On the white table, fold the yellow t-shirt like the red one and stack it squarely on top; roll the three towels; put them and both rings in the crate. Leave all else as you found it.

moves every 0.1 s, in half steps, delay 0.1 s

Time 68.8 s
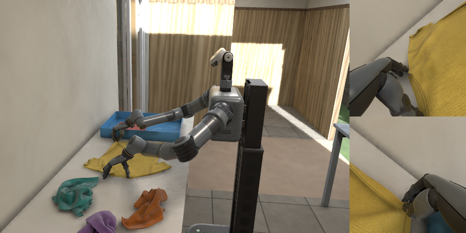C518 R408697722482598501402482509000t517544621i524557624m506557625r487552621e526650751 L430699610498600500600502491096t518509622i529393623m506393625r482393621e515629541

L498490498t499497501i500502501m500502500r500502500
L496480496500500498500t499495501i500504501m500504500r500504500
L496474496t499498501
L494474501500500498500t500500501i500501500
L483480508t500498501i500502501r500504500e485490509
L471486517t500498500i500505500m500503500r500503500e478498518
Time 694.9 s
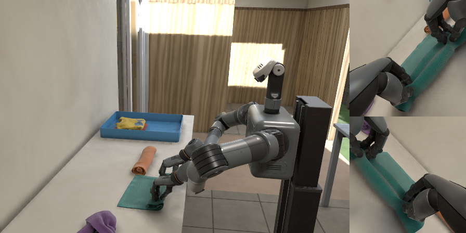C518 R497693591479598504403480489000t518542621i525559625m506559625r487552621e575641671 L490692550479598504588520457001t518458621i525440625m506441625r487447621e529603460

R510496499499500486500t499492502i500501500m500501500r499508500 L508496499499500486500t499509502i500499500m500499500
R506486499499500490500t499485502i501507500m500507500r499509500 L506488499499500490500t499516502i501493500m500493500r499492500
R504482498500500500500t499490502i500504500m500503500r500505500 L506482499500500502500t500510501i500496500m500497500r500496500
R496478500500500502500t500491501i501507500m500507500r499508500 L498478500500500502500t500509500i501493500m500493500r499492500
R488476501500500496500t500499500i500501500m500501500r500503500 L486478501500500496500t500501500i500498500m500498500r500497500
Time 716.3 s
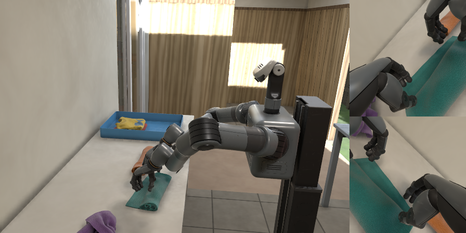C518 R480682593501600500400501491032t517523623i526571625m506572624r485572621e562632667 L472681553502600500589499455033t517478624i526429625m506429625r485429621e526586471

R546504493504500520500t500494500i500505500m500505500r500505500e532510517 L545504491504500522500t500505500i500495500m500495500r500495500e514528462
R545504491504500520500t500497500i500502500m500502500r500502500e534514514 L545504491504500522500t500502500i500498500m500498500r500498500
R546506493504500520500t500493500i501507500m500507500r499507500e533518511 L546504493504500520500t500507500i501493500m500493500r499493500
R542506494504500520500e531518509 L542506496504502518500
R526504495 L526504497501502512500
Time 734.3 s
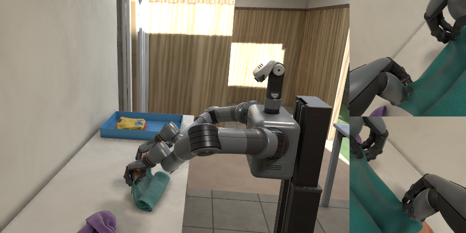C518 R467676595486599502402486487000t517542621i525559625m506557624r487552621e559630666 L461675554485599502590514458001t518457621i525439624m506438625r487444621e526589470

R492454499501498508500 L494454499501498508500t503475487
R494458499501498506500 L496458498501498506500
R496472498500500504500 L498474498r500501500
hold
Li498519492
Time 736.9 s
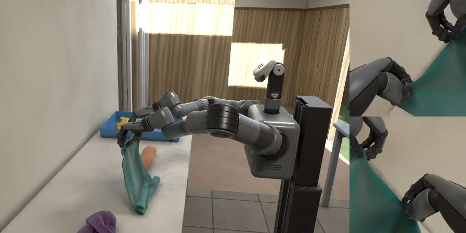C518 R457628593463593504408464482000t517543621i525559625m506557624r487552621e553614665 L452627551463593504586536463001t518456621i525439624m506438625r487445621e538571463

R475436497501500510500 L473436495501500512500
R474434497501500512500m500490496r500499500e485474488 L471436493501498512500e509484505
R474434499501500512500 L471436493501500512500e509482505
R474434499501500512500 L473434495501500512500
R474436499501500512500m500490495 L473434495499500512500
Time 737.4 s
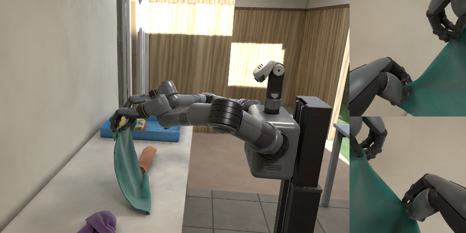C518 R449611592454589505412456481000t517543621i525559625m506557624r487552621e548608661 L445610549454589505582544464001t518456621i525439624m506438625r487445621e540568464

R474436499501500512500 L473436495499500512500
R474436499501500512500 L473436495501500512500
R476436499501500512500 L473438495501500512500
R478442500501500512500 L477442496501500510500e503486510
R482448502501500510500 L482448498501498508500e503486512
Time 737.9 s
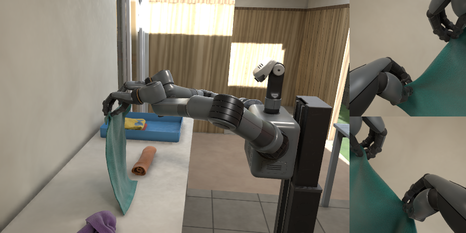C518 R442594591445584505417447481000t517543621i525559625m506557624r487551621e544603656 L438593548445583506577553464001t518456621i525439624m506438625r487445621e540565465

R484450502501500508500 L482452498501498508500e501490510
R482450502501500508500 L482452498501500510500e499492510
R482450502501500510500 L482452498501500510500
R482452502501500510500 L482452498501500508500
R482452504501502508500 L482450500501500508500
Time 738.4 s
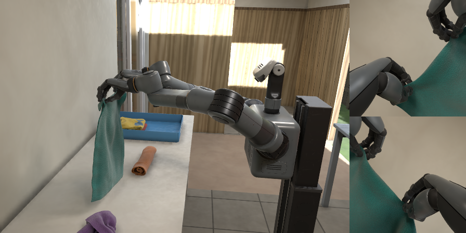C518 R437580591439579506422441480000t517543621i525560625m506557625r487551621e541598652 L432579548439579507573559465001t518456621i525439624m506438625r487445621e540562469

R484454504501502508500 L484454500501500508500
R492472503501500506500 L490474499
R498490502
L500500498
hold
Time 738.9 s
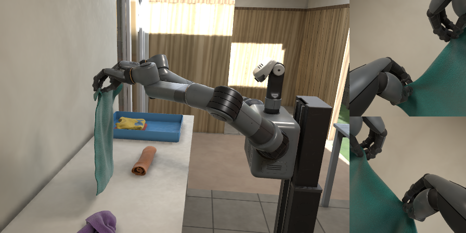C518 R434571591435576507425437480000t517544621i525560625m506558625r487551621e540595649 L429570548435576507570563465001t518456621i525439624m506438625r487445621e540561471

hold
hold
hold
hold
hold
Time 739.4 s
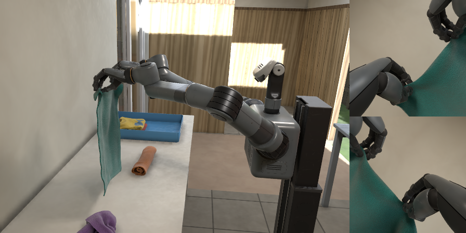C518 R434571591435575507425437480000t517544621i525560625m506558625r487551621e540595649 L429570548435576507570563465001t518456621i525439624m506438625r487445621e540561471

hold
hold
hold
hold
B503500500
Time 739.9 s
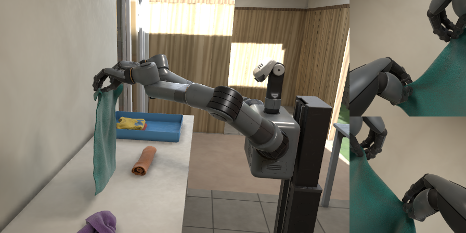C518 R434571591435575507425437480000t517544621i525560625m506558625r487551621e540595649 L429570548435576507570563465001t518456621i525439624m506438625r487445621e540561471

B512500500
B525500500
B538500501
B548500501
B554500501
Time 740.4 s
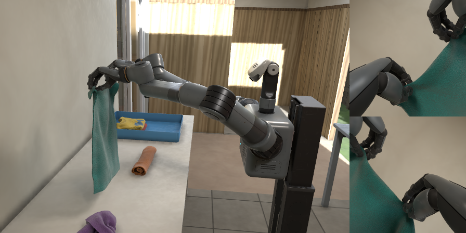C518 R426570592434575507425436480000t517544621i525560625m506558625r487551621e530595650 L421569549435575507569563465001t518456621i525439624m506438625r487445621e530561472

B556500501
B555500501
B552500501
B544500500
B533500500
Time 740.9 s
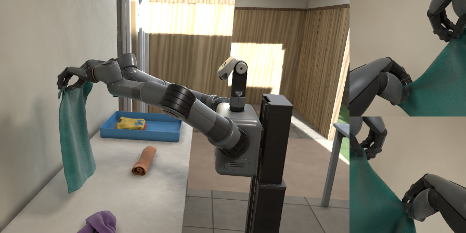C518 R395571594435575506425437480000t517544621i525560625m506558625r487551621e501595653 L390570552435576507570563465001t518456621i525439624m506438625r487445621e502561475

B521500500
hold
hold
hold
hold
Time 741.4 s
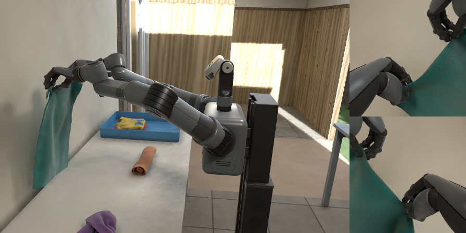C518 R385571595435576506425437479000t517544621i525560625m506558625r487551621e491595653 L380570553435576507570563465001t518456621i525439624m506438625r487445621e492561476

hold
R494504501 L494504501
hold
hold
R502506504 L502512500
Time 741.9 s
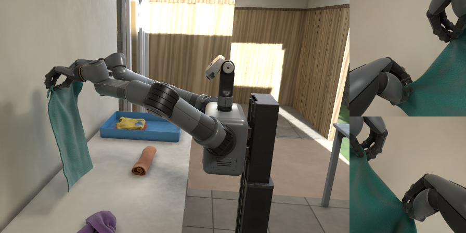C518 R385571595435576506425437480000t517544621i525560625m506558625r487551621e491595653 L381570553435576507570563465001t518456621i525439624m506438625r487445621e492561476

R498518504 L498526502
R492524505 L492534503
R492524505 L494534503
R498520504 L498534502
R502520504 L502530500
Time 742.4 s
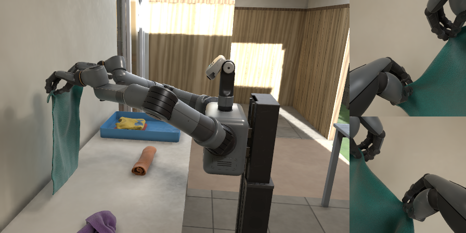C518 R384574596435576507425437480000t517544621i525560625m506558625r487551621e491597654 L380575553435576507570563465001t518456621i525439624m506438625r487445621e490563475

R512524501500500498500 L510532499
R520530500500502496500 L518536498500500498500
R524534500500500496500 L524538496498500496500e508502485
R526534497500500496500 L526536495497500494500
R528534499499500494500 L526534495499500494500
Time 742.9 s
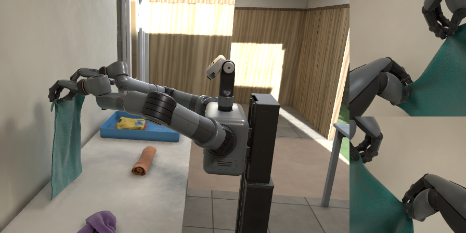C518 R388582596436577506424438480000t517544621i525560625m506558625r487551621e493601657 L383585554436577507571562465001t518456621i525439624m506438625r487445621e490566472

R528534499499500494500 L528538497499500494500
R534540496499500494500 L534542494499500494500
R544544495499500494500e521512524 L542544494499500494500
R550546495499500492500 L548546493499500492500
R550546497501500492500 L550548495499500492500e514504478
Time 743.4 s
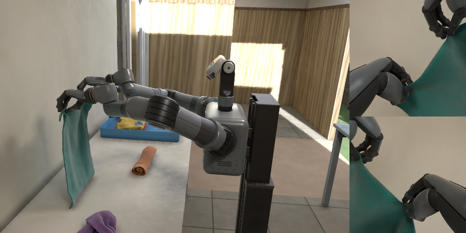C518 R396593595440580506421442481000t517544621i525560625m506557625r487551621e497605663 L392595553440580506573558464001t518456621i525439624m506438625r487445621e493568467

R548546497501500492500 L550548495499498492500
R548548495499500492500 L548550493499498492500
R548548495499500492500 L546550493499500492500
R548548495499500492500 L546548493499500492500
R548546495499500492500 L548546495499500492500
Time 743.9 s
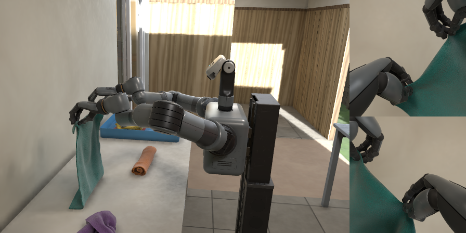C518 R409605594445584505417447481000t517543621i525560625m506557625r487551621e502609668 L404607551445583506577553465001t518456621i525439624m506438625r487445621e496570461

R548546495499500490500 L548546495499500490500
R546544495499500490500 L548546495497500490500e513504487
R546544495501500492500 L546546495497500492500e511504489
R546544497501500492500 L546544495499500492500e511506487
R546544495499500492500 L546544495499500492500
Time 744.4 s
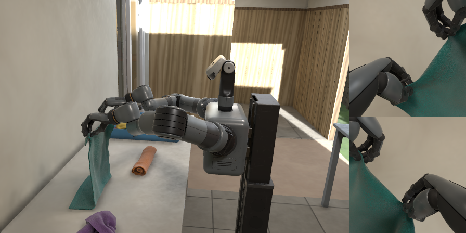C518 R422617592451587505414453481000t517543621i525560625m506557625r487551621e507614672 L417619550451587505581547464001t518456621i525439624m506438625r487445621e499573457

R546544495499500492500 L546544493499500492500
R546544495499500492500i498478490e517504510 L546544495499500492500
R544542495499500492500e517506510 L546544495499500492500
R542540496499500492500 L542542496499500492500
R528526499 L526526495
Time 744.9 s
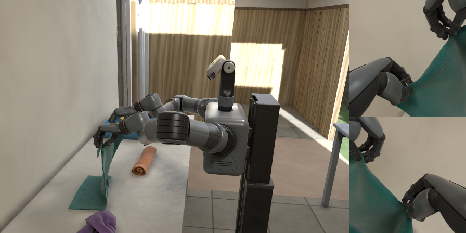C518 R435629591457590504411459482000t517543621i525559625m506557625r487551621e512617676 L429631549457590505583541464001t518456621i525439624m506438625r487445621e501576454

hold
R500500500
L500500500
hold
hold
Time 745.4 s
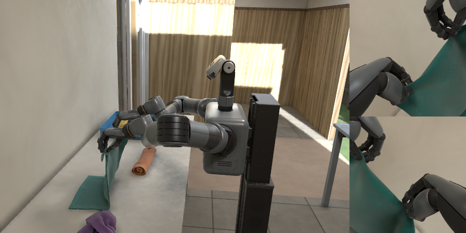C518 R438633591459591504410461482000t517543621i525559625m506557625r487551621e514618676 L433635548459591504584539464001t518456621i525439624m506438625r487445621e501577453

hold
hold
hold
hold
hold
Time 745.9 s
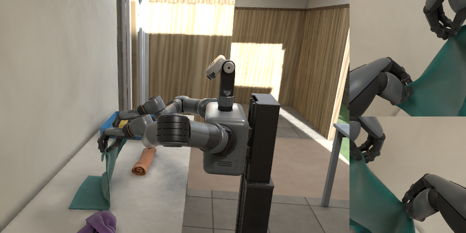C518 R438633591459591504410461482000t517543621i525559625m506557625r487551621e514618676 L433635548459591504584539464001t518456621i525439624m506438625r487445621e501577453

hold
hold
R480478502500500502500 L478480502500500502500
R458458504501500506500 L458460504501500506500
R448452507501500506500 L450450503501500506500
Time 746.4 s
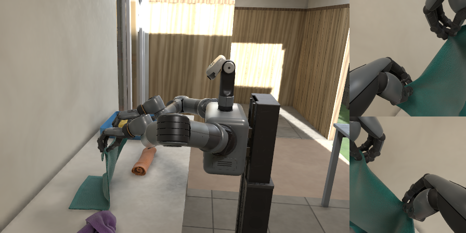C518 R437631591459591504410460482000t517543621i525559625m506557625r487551621e513618676 L431633549459591505584540464001t518456621i525439624m506438625r487445621e501576454

R448452507501500508500 L450452503501500508500e495482515
R450448507501500508500 L450450505501500508500
R450448507501500508500 L450450505501500508500
R450450507501500508500 L450450505499500508500
R450450505501500508500e483480488 L450452503501500508500
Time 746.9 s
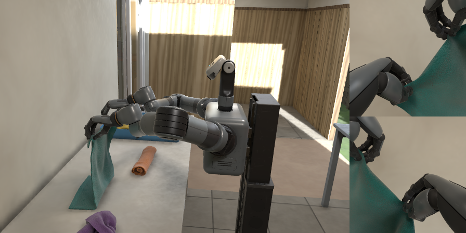C518 R423618592453588505413455481000t517543621i525559625m506557625r487551621e507614672 L418620550453588505581546464001t518456621i525439624m506438625r487445621e499572457

R448450507501500508500 L450452503501500508500
R450450507501500508500 L450452503501500508500
R456454507501500508500 L456454503501500508500
R460458506501500508500 L460458502501498508500
R462460506501500508500 L464462502501498506500
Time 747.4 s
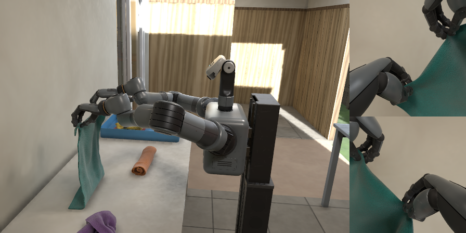C518 R409605593447585505416449481000t517543621i525560625m506557625r487551621e502609668 L405607551447585506578551464001t518456621i525439624m506438625r487445621e496570462

R462460506501500506500 L464462502501500506500e494488517
R464460506501500506500 L464462502501500508500e494488517
R464460506501500506500 L464462502501500508500
R464460506501500506500 L464462502501500506500
R462462506501500506500 L464462504501500506500
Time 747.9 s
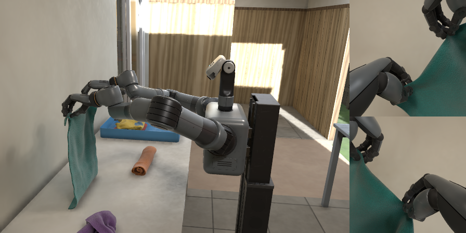C518 R399595594443582506419445480000t517543621i525560625m506557625r487551621e497606663 L395597552443582506575556465001t518456621i525439624m506438625r487445621e494568466

R463462508501502508500 L464462502499500506500
R464462506501500508500 L466462502499500506500
R474466505501500506500 L474466501501498506500
R482470504e493482489 L482472500501498506500
R486474503500500504500e497482494 L486474499
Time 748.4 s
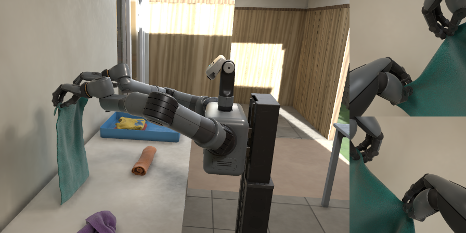C518 R390585595439579506422441480000t517544621i525560625m506558625r487551621e493602658 L386587553439579506573559465001t518456621i525439624m506438625r487445621e491566471

R488474503501500506500e497486494 L486474499500500504500
R486474505e495490490 L486476499500500504500
R486472505500500504500 L486476499500500504500
R486474503500500504500 L486476499500500504500
R488476503500500504500 L488476499500500504500
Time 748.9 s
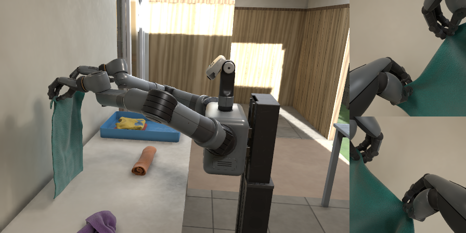C518 R387579596437577507423439480000t517544621i525560625m506558625r487551621e492598656 L382581554437577507571561465001t518456621i525439624m506438625r487445621e490565474

R492484503 L492484499
hold
R500498502
hold
hold
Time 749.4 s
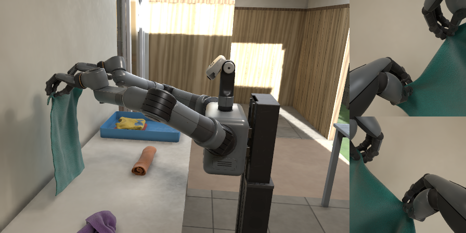C518 R384575596435576507425437480000t517544621i525560625m506558625r487551621e491597654 L380577554435576507570563465001t518456621i525439625m506438625r487445621e490565475

hold
hold
hold
hold
hold
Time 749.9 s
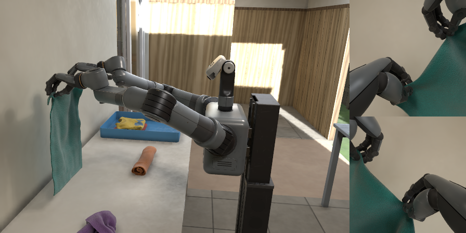C518 R384575596435576507425437480000t517544621i525560625m506558625r487551621e491597654 L380577554435576507570563465001t518456621i525439625m506438625r487445621e490565475

hold
hold
hold
hold
hold
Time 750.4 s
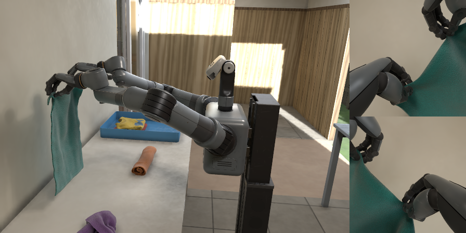C518 R384575596435576507425437480000t517544621i525560625m506558625r487551621e491597654 L380577554435576507570563465001t518456621i525439625m506438625r487445621e490565475

hold
hold
hold
hold
hold
hold
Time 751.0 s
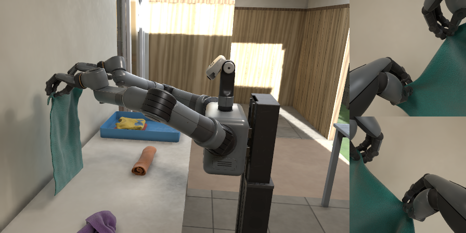C518 R384575596435576507425437480000t517544621i525560625m506558625r487551621e491597654 L380577554435576507570563465001t518456621i525439625m506438625r487445621e490565475

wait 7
R500506502 L500508498e500498500
R498514502 L498518498
R496518504 L496522498
R496518502 L496522498
R498518502 L498522498
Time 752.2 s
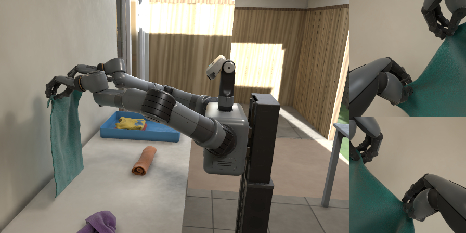C518 R384577596435576507425437479000t517544621i525560625m506558625r487551621e491598655 L380580554435576507569563465001t518456621i525439625m506438625r487445621e489565475

R498518502500502498500 L498522498
R498518502 L498520498500500498500
R498518502 L498520498
R498518502 L498522496
R498518502 L498522498
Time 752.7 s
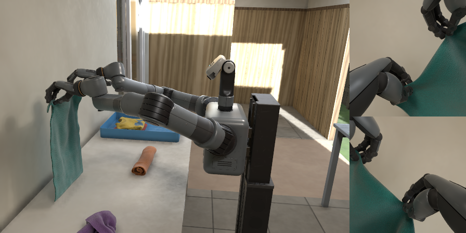C518 R383583596436576507424438480000t517544621i525560625m506558625r487551621e491601655 L379586554436576507570562465001t518456621i525439625m506438625r487445621e488567474

R498518502 L498520498
R498518502500500498500 L500520498
R508514501 L508516497498498498500e504498498
R520508500500500498500 L517512494500498496500e511492493
R526506499500500498500 L526508495500500496500
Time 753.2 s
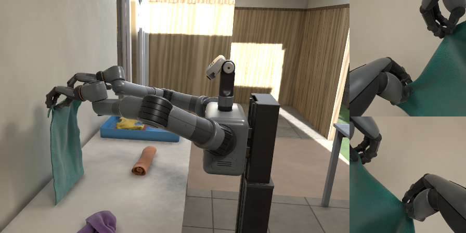C518 R384587596437577507423439480000t517544621i525560625m506558625r487551621e492603656 L379591554437577506571561465001t518456621i525439624m506438625r487445621e487569474

R528506499500500496500 L528508495
R526506499500500496500 L526508495500500498500
R526506499500500496500 L524508496500498496500
R528512499e514498519 L528512495
R534516498500500496500 L534516494500500496500
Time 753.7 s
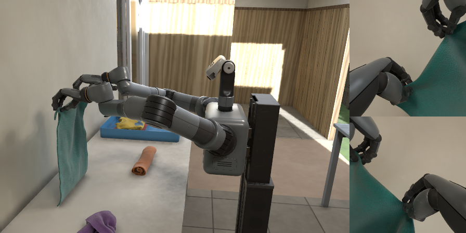C518 R391589595439579506422441480000t517544621i525560625m506558625r487551621e494604659 L386593553439579506573559465001t518456621i525439624m506438625r487445621e490568470

R536518498 L536518494500500496500
R536518496500500496500 L536520494500500496500
R536518496 L534520494
R534520498500500496500 L534522494498500496500
R536524498500500496500 L536526494498500496500
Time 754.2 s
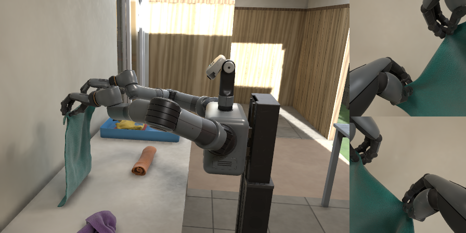C518 R400594594441580506420443480000t517544621i525560625m506557625r487551621e498606664 L395597552441580507574557465001t518456621i525439624m506438625r487445621e493569466

R536530498499500494500 L536530494499500494500
R536530496 L534534494499500494500e513502489
R534532496501500494500 L534534494499498494500
R534532498501500494500 L534534494
R536532498499502494500e516504514 L534532496500500496500
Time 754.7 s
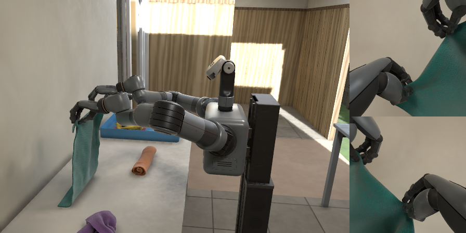C518 R409602593445583506418446480000t517544621i525560625m506557625r487551621e501609667 L405606551444583506577554465001t518456621i525439624m506438625r487445621e496570462

R536532496 L534534494499500494500
R536534496499500494500 L536536494499500494500
R542542496499500492500 L542542496499500492500
R548546495499500490500 L548546495497500490500
R552550497499500490500 L552550495497500490500
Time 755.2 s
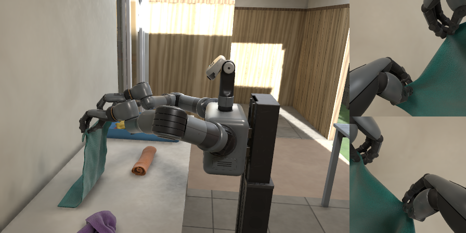C518 R420613592449586505415451481000t517543621i525559625m506557625r487551621e506612671 L415616550449586506579549464001t518456621i525439624m506438625r487445621e499573458

R552550495499500490500 L552550493499500490500e511506487
R552550495501500490500 L552550493499500490500e511504489
R552550495501500490500 L550550493499500490500
R552550495499500490500 L550550495499500490500
R548546495499500490500 L546548495499500490500
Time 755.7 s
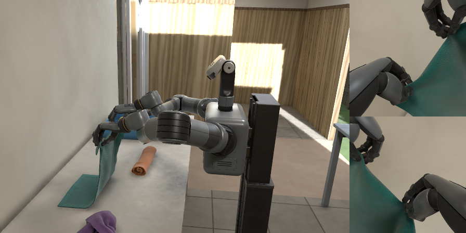C518 R434626591456590505411458482000t517543621i525559625m506557625r487551621e511616675 L429629549457590505583542463001t518456621i525439624m506438625r487445621e501575454

R530528499 L530528497
R510510501 L510510499
hold
hold
L500500498
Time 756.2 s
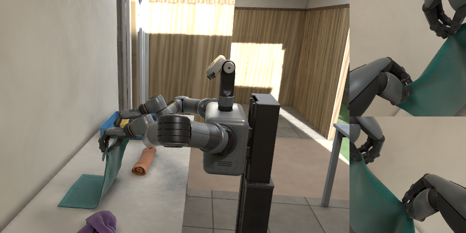C518 R440631591460591504410461482000t517543621i525559625m506557625r487551621e514618676 L434634548460591505584539463001t518456621i525439624m506438625r487445621e502577453

hold
hold
hold
hold
hold
